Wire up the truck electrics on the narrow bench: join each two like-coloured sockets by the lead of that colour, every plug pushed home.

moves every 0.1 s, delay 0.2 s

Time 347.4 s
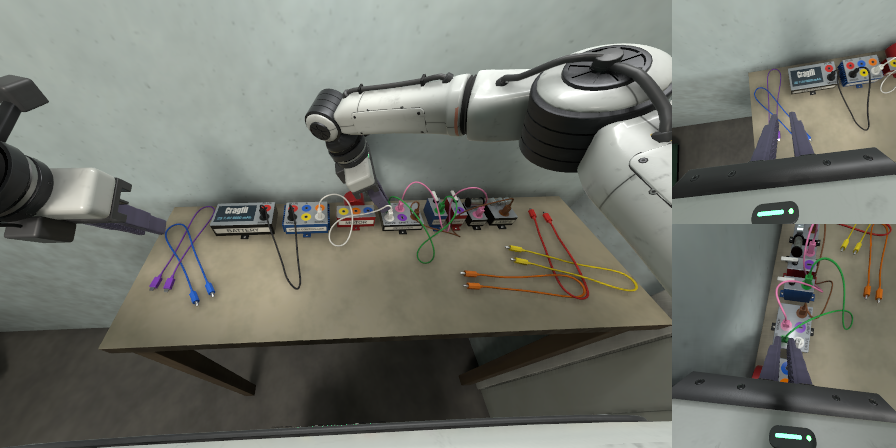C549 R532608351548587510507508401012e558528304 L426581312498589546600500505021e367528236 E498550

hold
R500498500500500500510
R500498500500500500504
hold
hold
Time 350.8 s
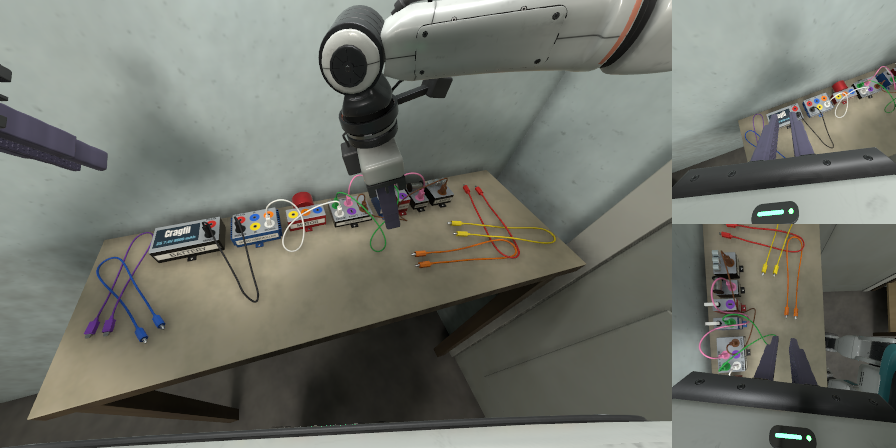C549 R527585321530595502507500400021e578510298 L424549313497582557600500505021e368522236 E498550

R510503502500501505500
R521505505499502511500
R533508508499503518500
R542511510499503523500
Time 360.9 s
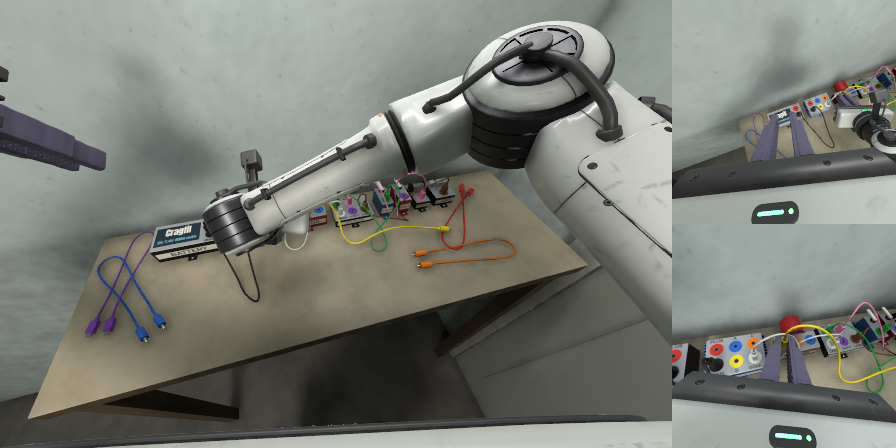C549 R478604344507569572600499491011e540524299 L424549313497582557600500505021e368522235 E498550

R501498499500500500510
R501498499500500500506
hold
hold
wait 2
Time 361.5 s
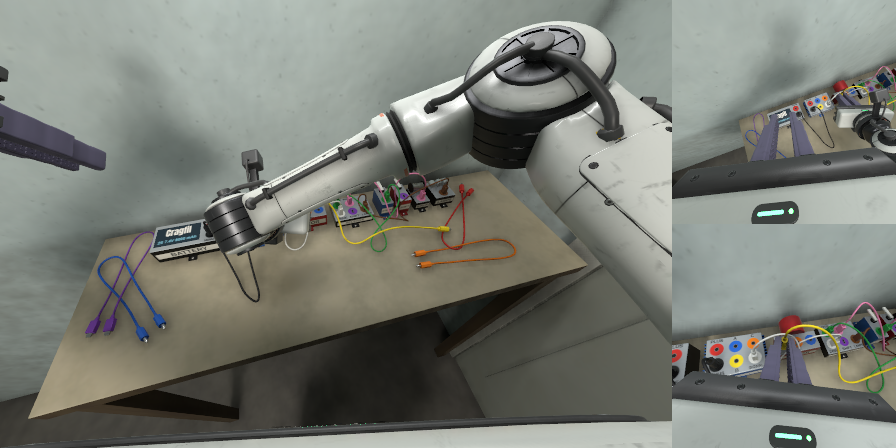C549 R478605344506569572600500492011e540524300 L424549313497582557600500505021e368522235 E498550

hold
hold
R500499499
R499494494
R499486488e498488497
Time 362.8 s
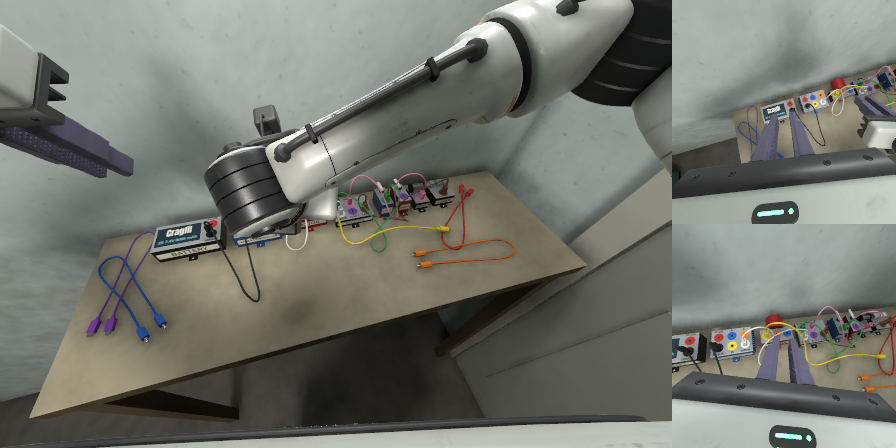C549 R491586332504573568600499495017e558509299 L434552312493587548599500515021e374513247 E498550

R560497490494499500500 L557519500485482493500
R560497491495498500500 L557520502485482492500
R560497490495498500500e568504466 L558521506486482492500e547499535
R559497490494499500500e564506459 L557521509487482491500e545505530
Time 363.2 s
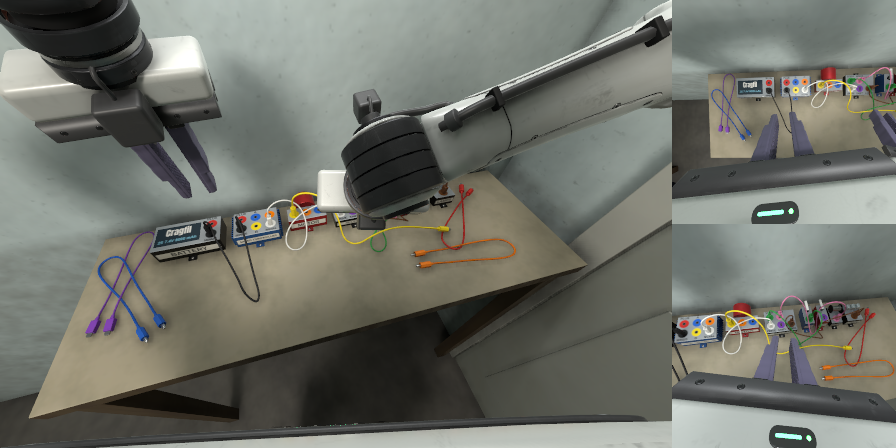C549 R517584328501579561600500498021e587507294 L458560312489596524591500541021e395502271 E498550

R558497490494499500500e561514453 L557520511488482489500e540512527
R559497490494498499500e557521447 L556520514488482488500e537518524
R559496490495498499500e550526443 L556521516489482487500e534522521
R556496491495499499500e540529444 L557521516490481486500e531524518
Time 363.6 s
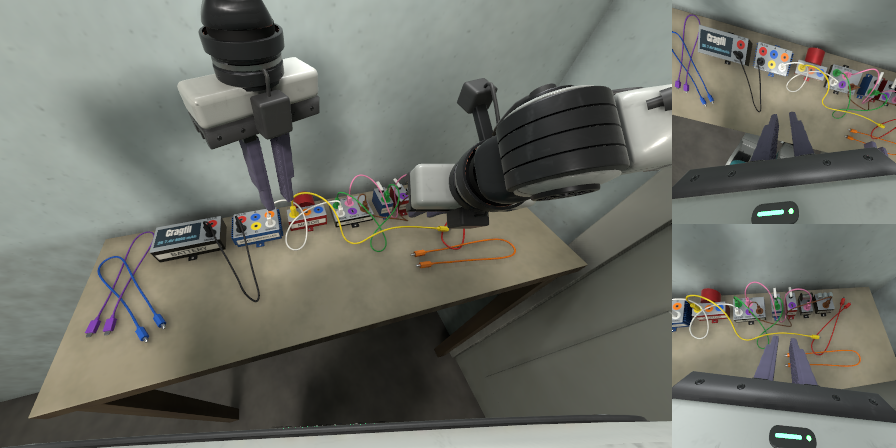C549 R543582323499584555600501502021e617511276 L483570316498600501576501565021e415504286 E498550

R545497493496499499500e526526455 L557521516491481485500e527526515
R533498495497499499500 L557521517492481485500e524528512
R518499498498500499500 L557522518493481484500e521528510
R506500499 L557522518494481483500e518529508
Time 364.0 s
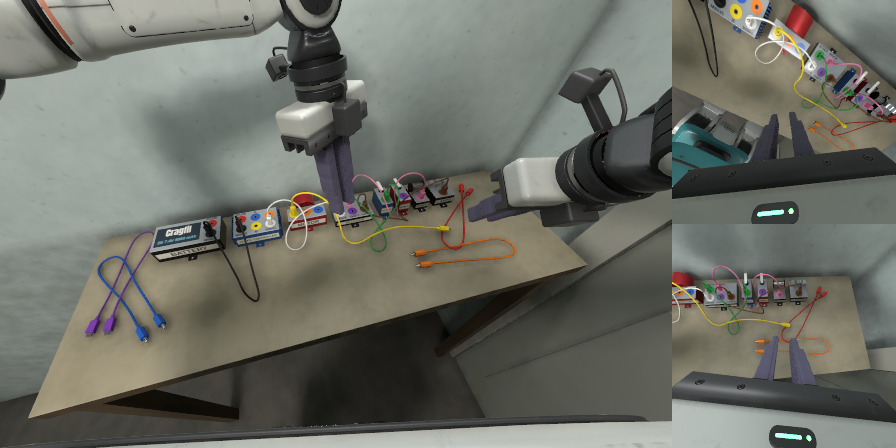C549 R566580320497587549600501505021e635523253 L508579323519597486555501584021e430515294 E498550

L557521518495480482500e516528506
L557521518497480482500
L557522518498480482500
L555522517499481482500
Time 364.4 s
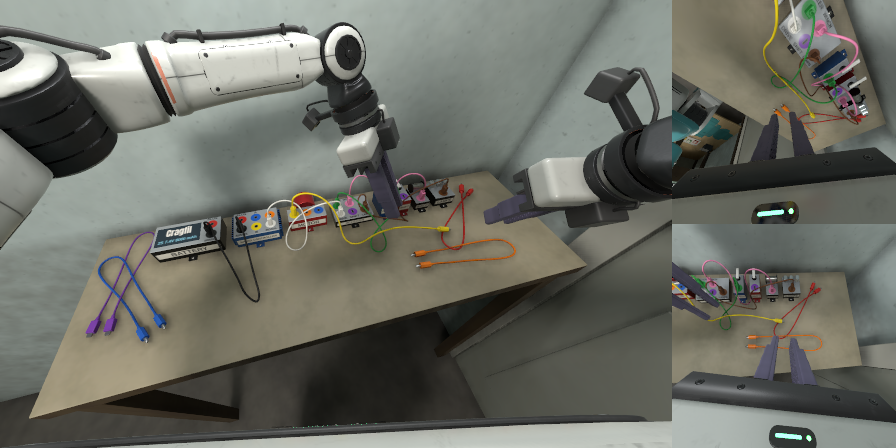C549 R571581319498588547600500505021e637526248 L534589330546588485528502596021e441527298 E498550

L546522515501483484500
L536523512502486487500
L522521507502490490500
L511518504502494494500e501512499
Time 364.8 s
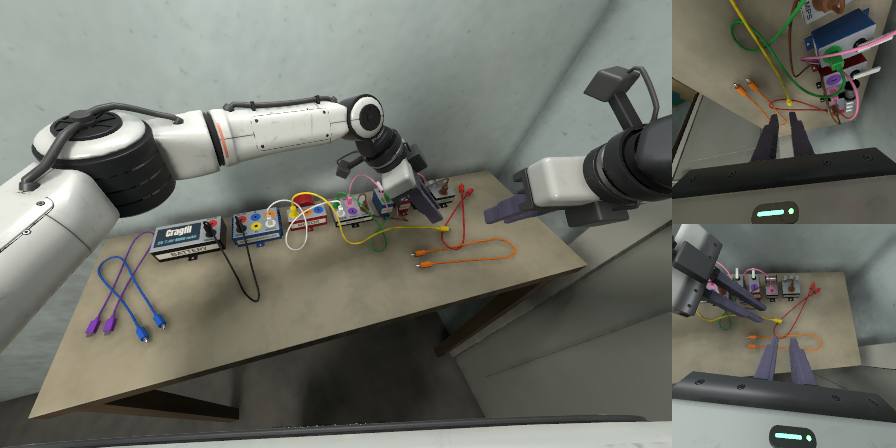C549 R571580319498588547600500505021e637526248 L557599337568573499501501600021e447541298 E498550

L503510503
hold
L499500501
L499500500500500500500
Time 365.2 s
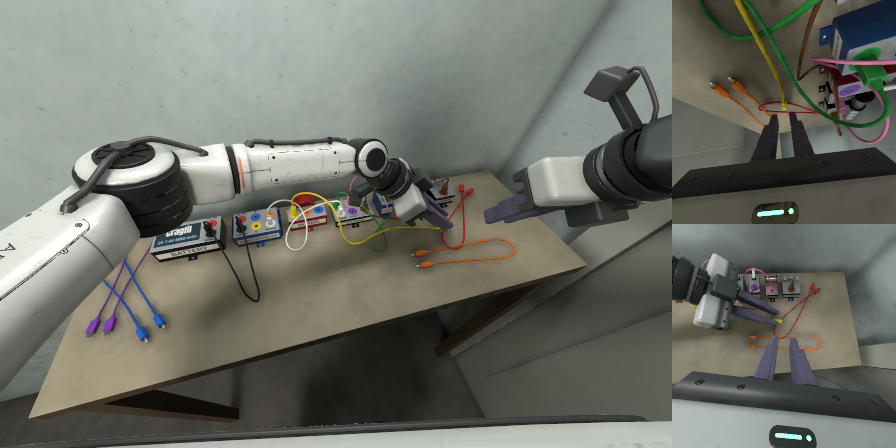C549 R571580319498588547600500505021e637526248 L564607339575566507491500600021e449547298 E498550

hold
hold
L502506501
L505511502
L505513501
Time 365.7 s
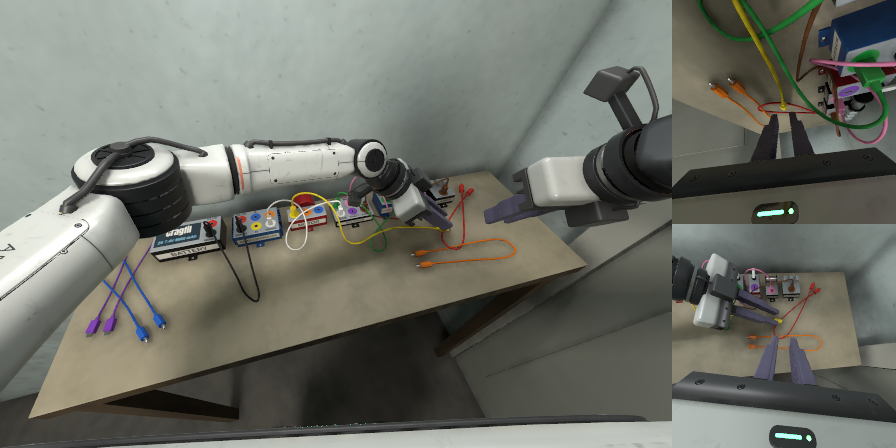C549 R571580319498588547600500505021e637526249 L564607339575566507491500600021e449547298 E498550

L503511501
L502508500
L501505501500500499500
hold
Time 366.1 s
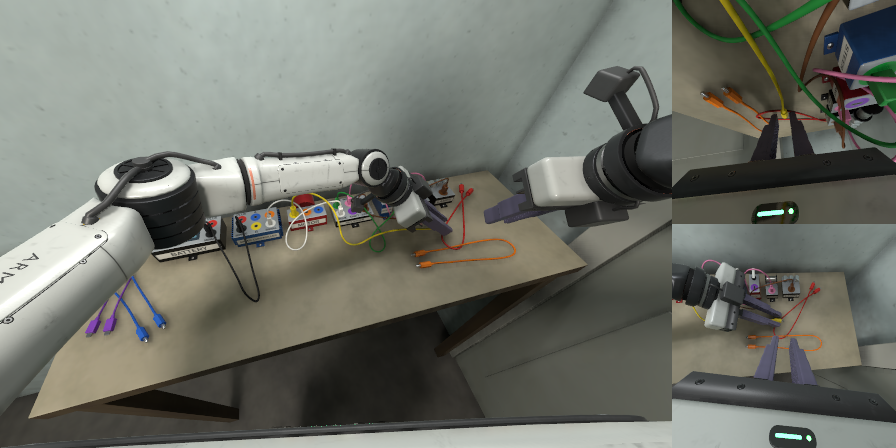C549 R571580319498588547600500505021e637526249 L565612339575566507491500600021e452551297 E498550

hold
hold
L499500500500500500479
hold
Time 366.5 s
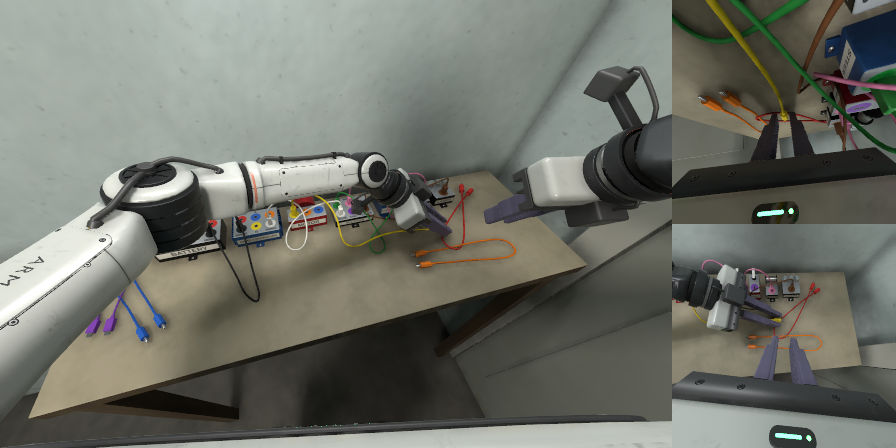C549 R571580319498588547600500505021e637526249 L566613339575566507491500600021e452552297 E498550

L500500500
hold
hold
hold
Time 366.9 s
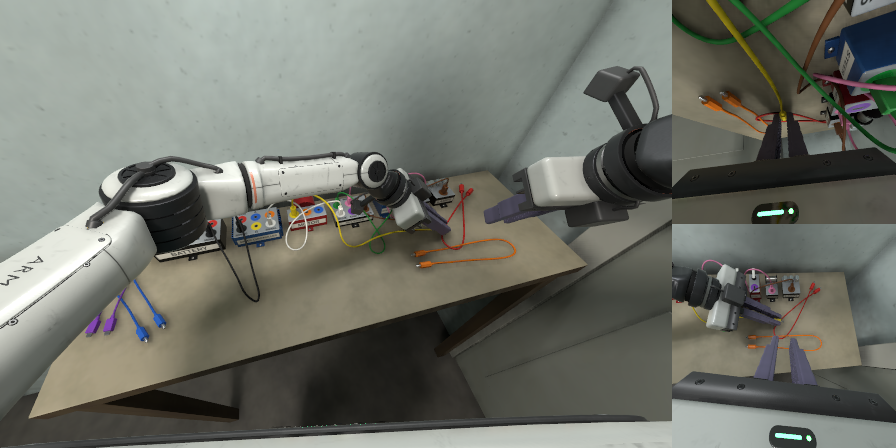C549 R571580319498588547600500505021e637526249 L565613339575566507491500600011e452552297 E498550

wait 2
L500495500
L500489500
L500483500
L500479500
L500478500
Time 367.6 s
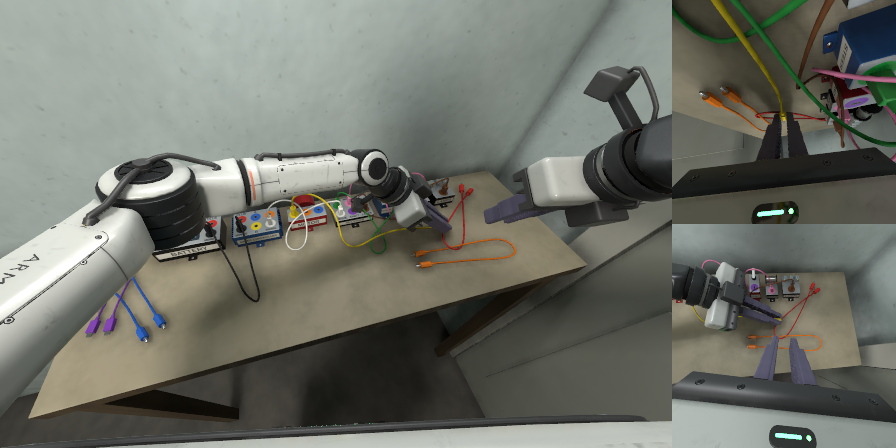C549 R571580319498588547600500505021e637526248 L565611339575566507491500600011e452551297 E498550

L500480500
L500489500
L500496500
hold
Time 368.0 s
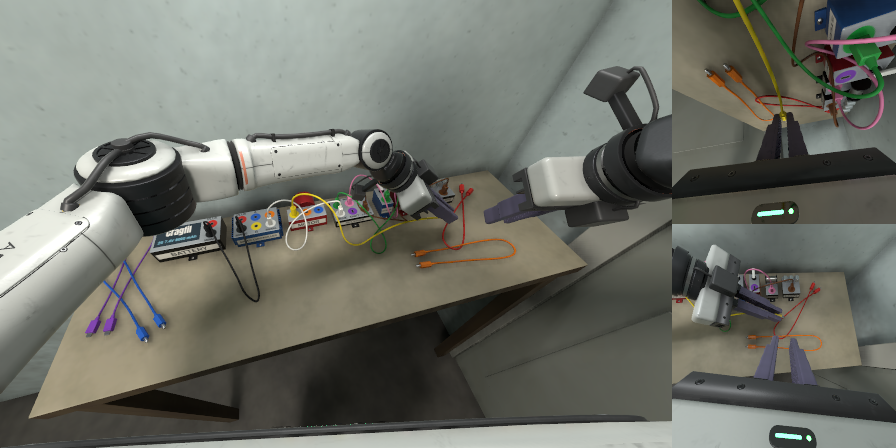C549 R571580319498588547600500505021e637526249 L565602339575566507491500600011e450546298 E498550

hold
L489498497500507505500
L477495494500514510500e502488501
L469492492500518513500
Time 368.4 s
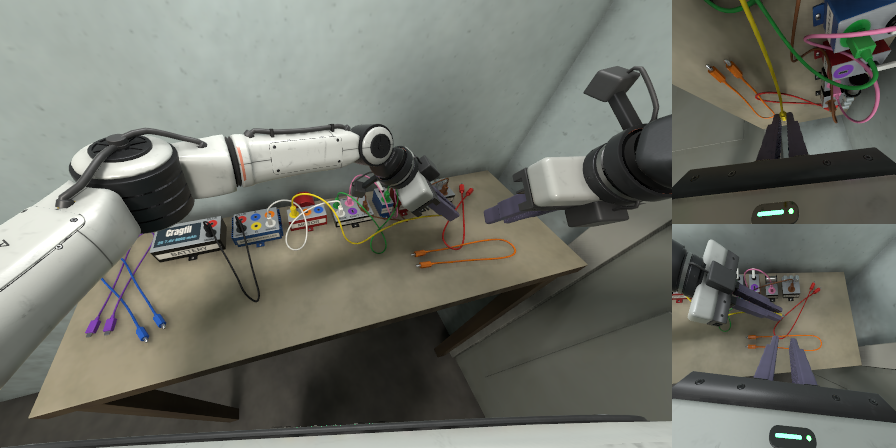C549 R571580319498588547600500505021e637526248 L565600339575566507491500600011e450545298 E498550

L464492489502521516500
L461492488503523517500
L461492488504523517500
L461493488506523516500
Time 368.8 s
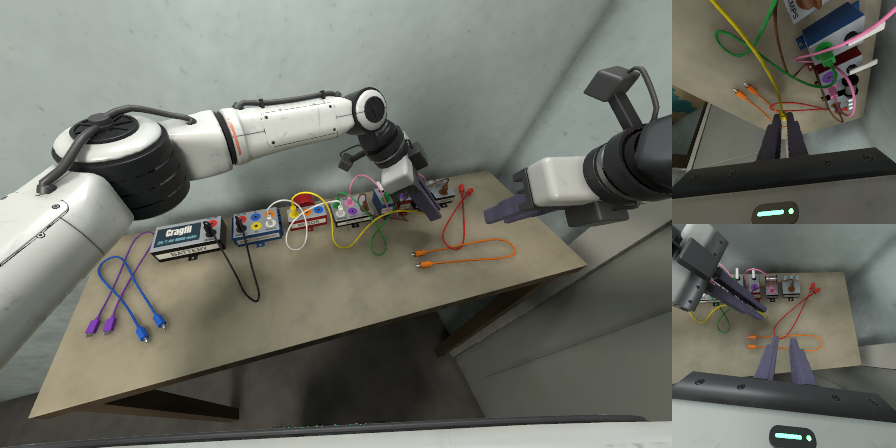C549 R571580319498588547600500505021e637526248 L553598336561579490517499599011e451539298 E498550

L460494488507523516500e500479498
L459496489508523515500e495477498
L459498489510522514500
L459498489511522513500
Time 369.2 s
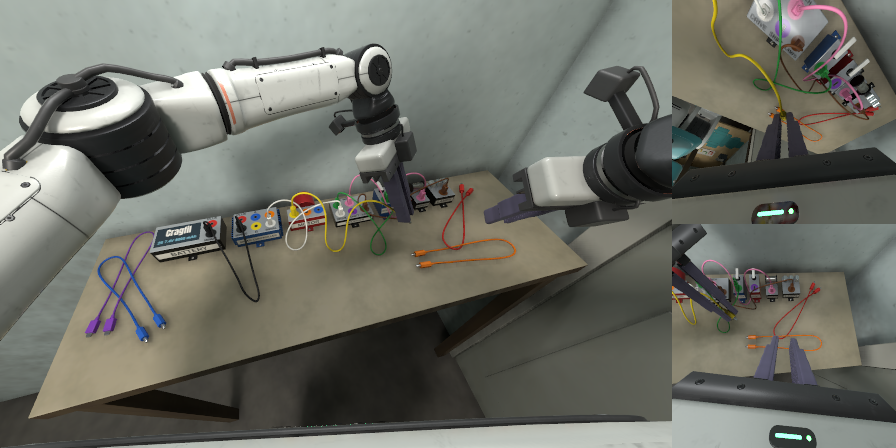C549 R571580319498588547600500505021e637526248 L535594331535592481550499587011e452531298 E498550

L459498489511523512500
L459498488512523511500
L459498488513522510500
L459497489514522509500e469478492
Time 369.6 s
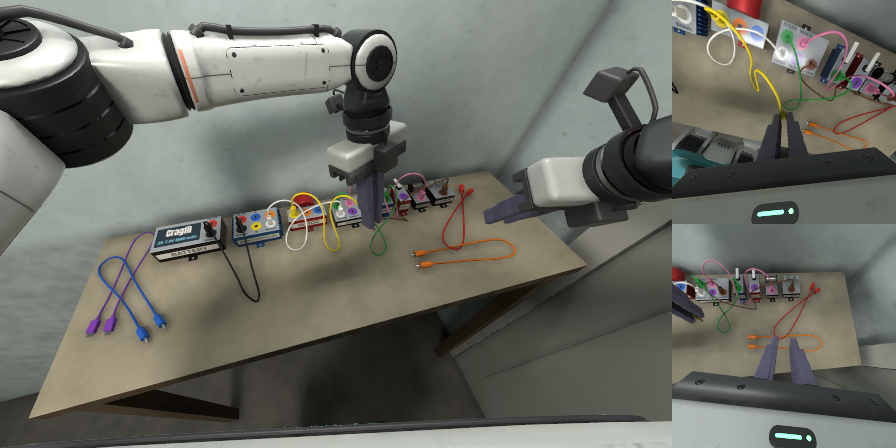C549 R571580319498588547600500505021e637526248 L517594326511599489576499565011e444522297 E498550

L459497489515522508500e466478489
L459497489515522506500e461480486
L458496489515522505500
L458495490515522503500
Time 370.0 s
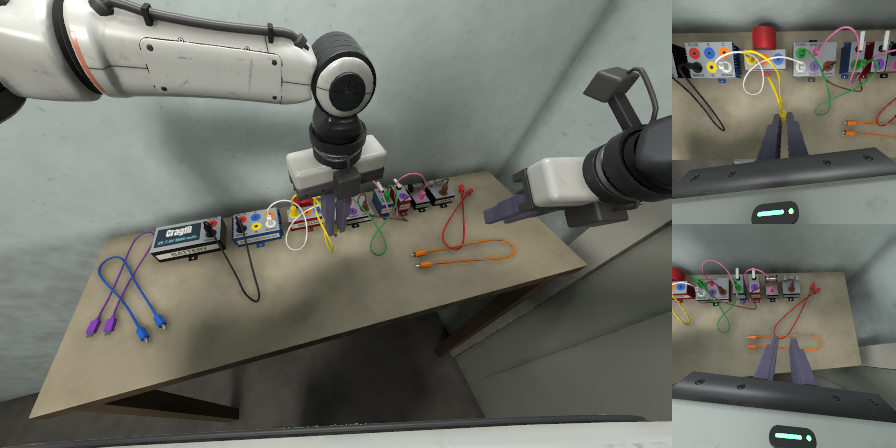C549 R571581319498588547600500505021e637526248 L499592321497599511594499535011e430513293 E498550

L459496492516522502500
L460496500516522500500
L461495509516522499500
L465496520516522498500
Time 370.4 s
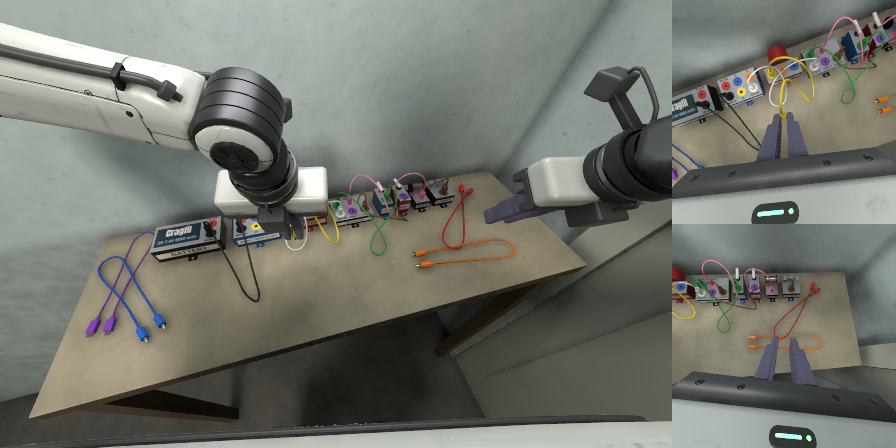C549 R571580319498588547600500505021e637526248 L481590316500593536600499501011e408508284 E498550

L469497528515521497500e448524454
L471502532511516497500e461522460
L473507532508511498500
L481518523504506499500
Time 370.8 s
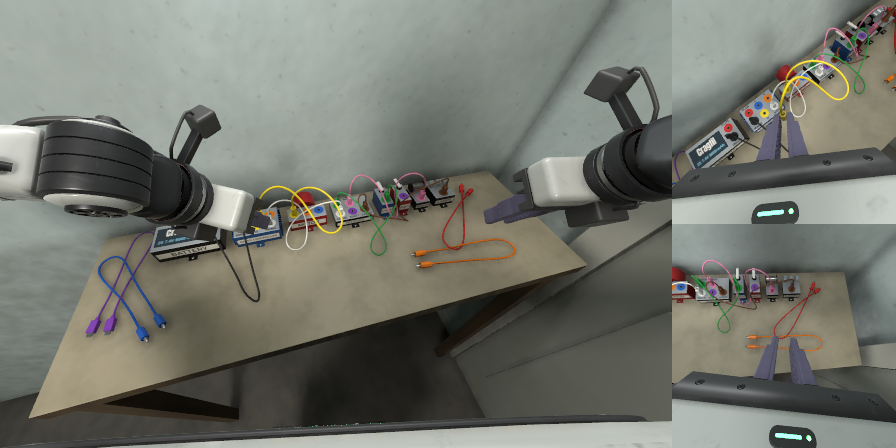C549 R571580319498588547600500505021e637526248 L465589324519582554595499468011e383517266 E498550

L490527512
L496525504
L499518501
L500510500
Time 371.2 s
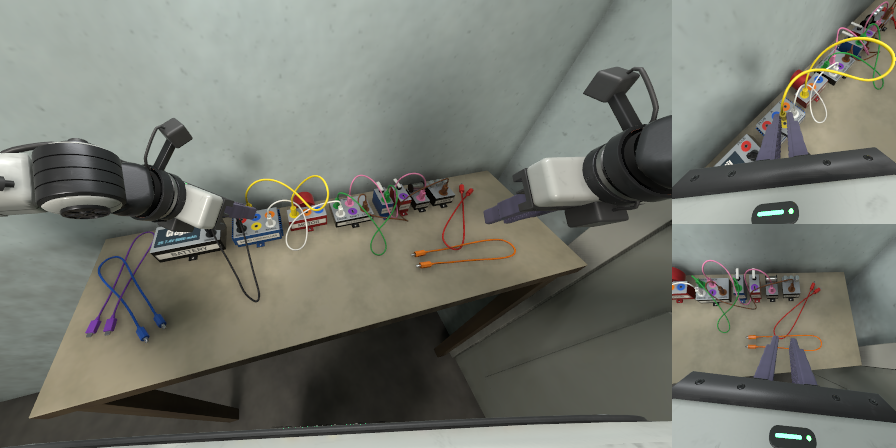C549 R571580319498588547600500505021e637526248 L457596334527578557590500457011e376525259 E498550

hold
L499503500500500500500
R500500501
hold
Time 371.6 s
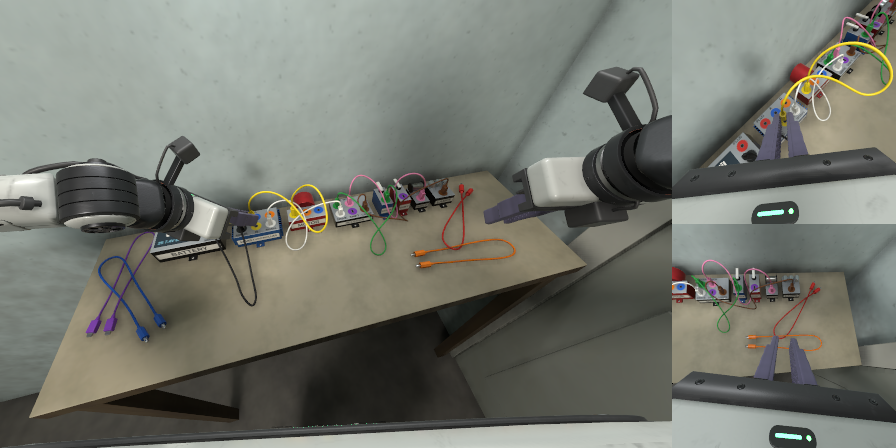C549 R571580319498588547600500505021e637526249 L457600334527577558591500458011e376527260 E498550

hold
hold
L499508500
L499513500499499500500
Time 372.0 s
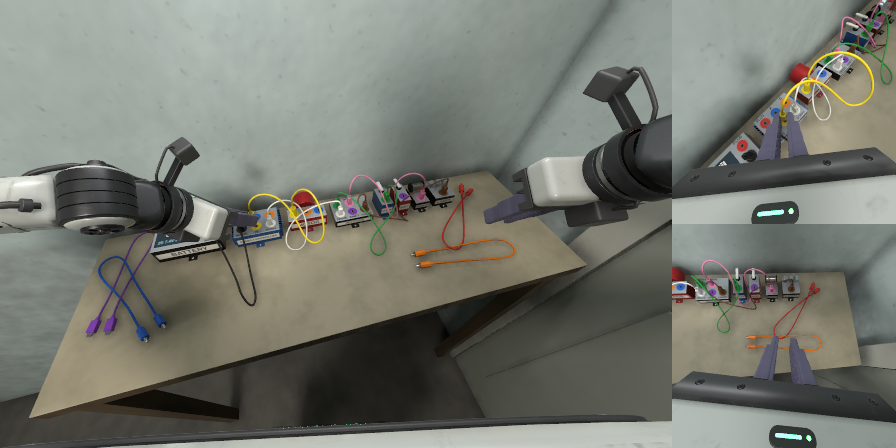C549 R571580319498588547600500505021e637526249 L457600334527577558590500457011e376527259 E498550

L500512502
L500508502
L500505501
L499506500
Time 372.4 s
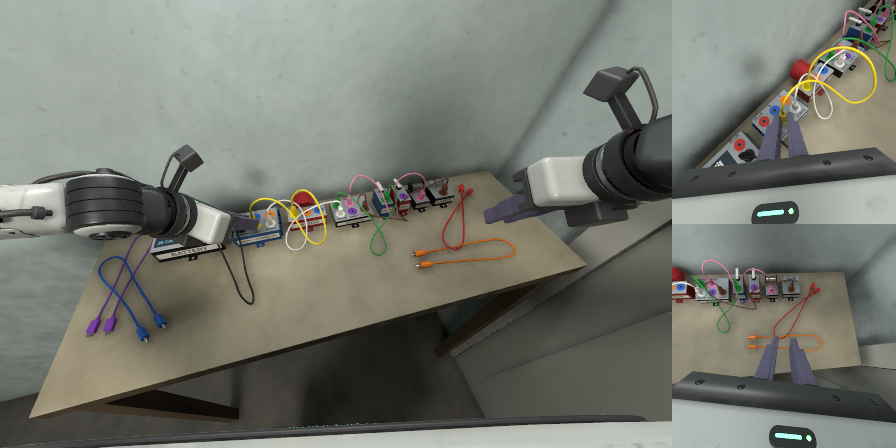C549 R571580319498588547600500505021e637526249 L457604334526577558591500458011e377529260 E498550

L499508500
L499511500e503500504
L499517500
L499519500
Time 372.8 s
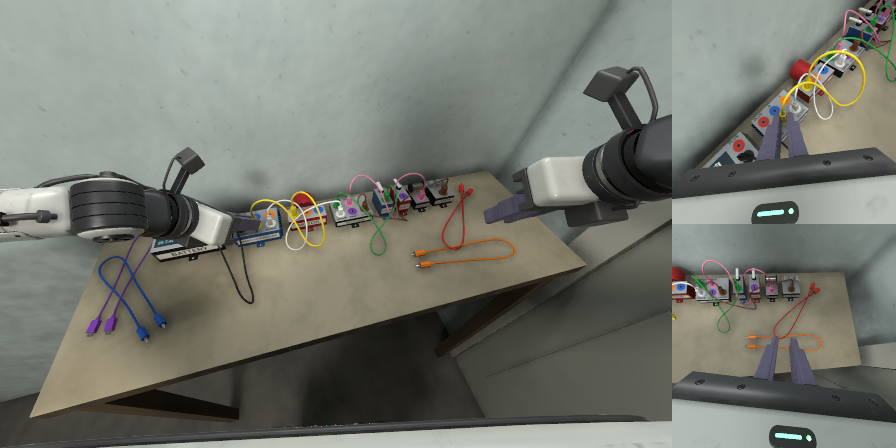C549 R571580319498588547600500505021e637526249 L457604335527577559591501458011e376529261 E498550

hold
hold
L499509500
L499503500
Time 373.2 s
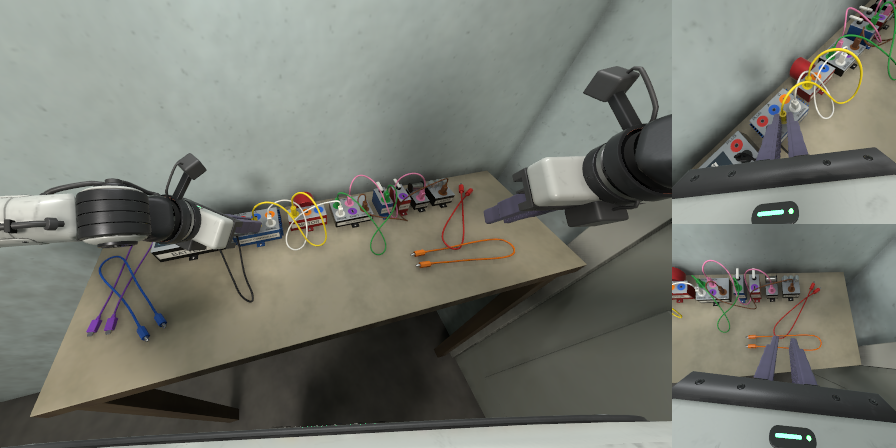C549 R571580319498588548600500505021e637526249 L457606335527576559591500458011e377530261 E498550

L499502500
hold
L499501500
hold
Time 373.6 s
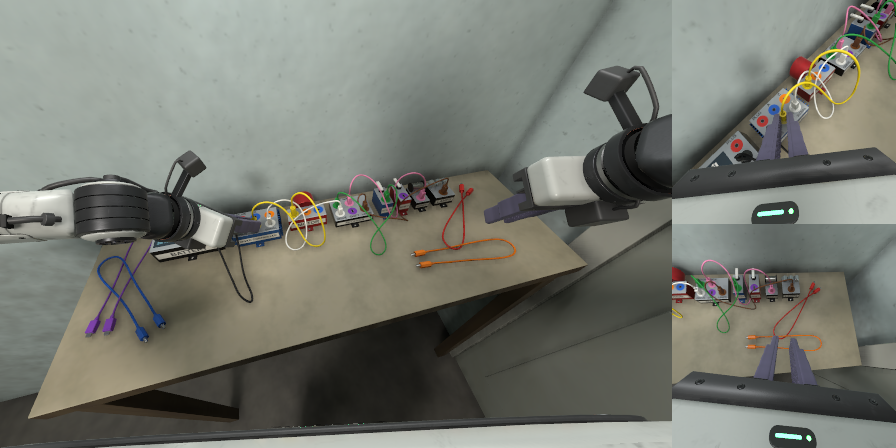C549 R571580319498588547600500505021e637526248 L457606334527577558591500458011e377529261 E498550

hold
hold
L499502500500500501510
L499502500500500501506
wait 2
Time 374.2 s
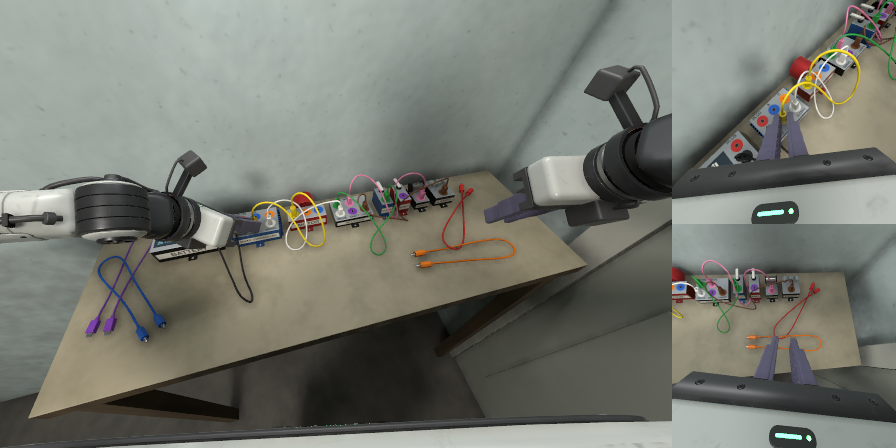C549 R571580319498588547600500505021e637526249 L457606335527577558591501458011e377529261 E498550

hold
L497500500499499500500
L497498501
L499497501
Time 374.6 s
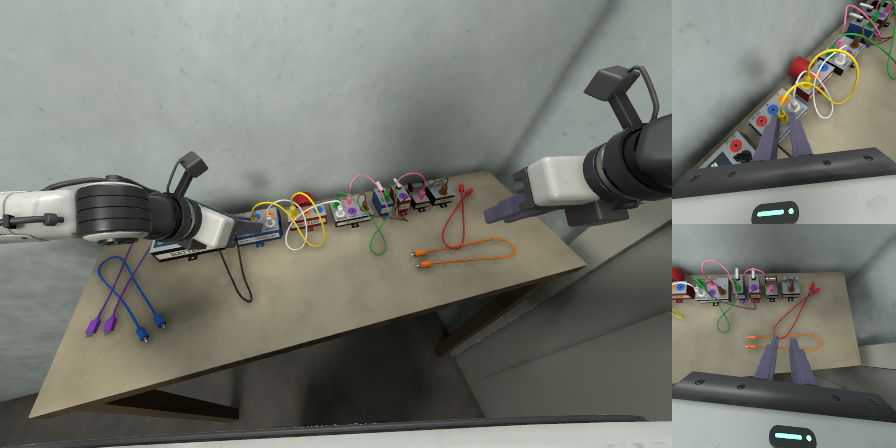C549 R571580319498588547600500505021e637526249 L457606334526577558591501458017e377529261 E498550

hold
L499498501
L499499501500500500484
hold
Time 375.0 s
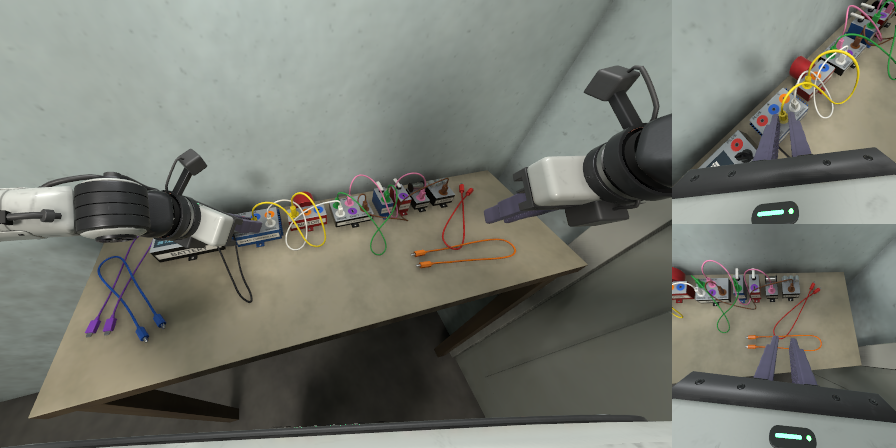C549 R571580319498588547600500505021e637526249 L457605334526578557591500458016e377528261 E498550

hold
hold
hold
hold
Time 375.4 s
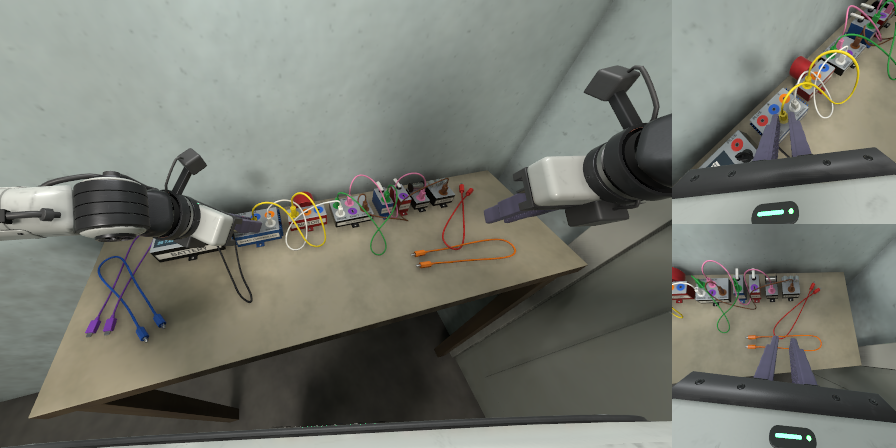C549 R571580319498588547600500505021e637526249 L457605334526578557591500458011e377528261 E498550

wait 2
L498501498502500499500
L497502495
L497507495501500499500
L497512495
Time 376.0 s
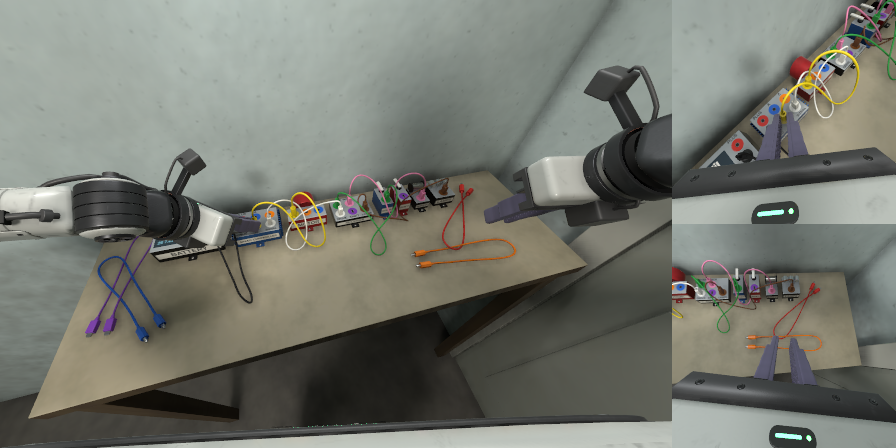C549 R571580319498588547600500505021e637526248 L457605334527577558591500458011e376529260 E498550

L497513496
L497512496
L497506496
L497500496
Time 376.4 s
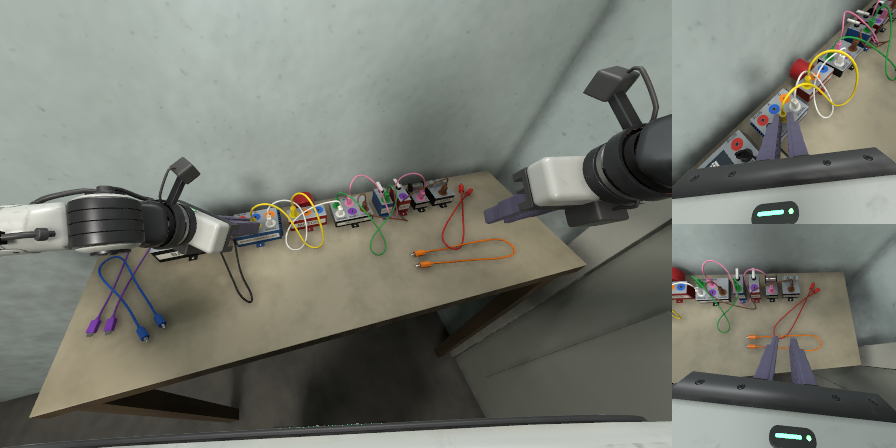C549 R571580319498588547600500505021e637526249 L456605334529574561590500457011e375531259 E498550

L498499496
hold
hold
hold
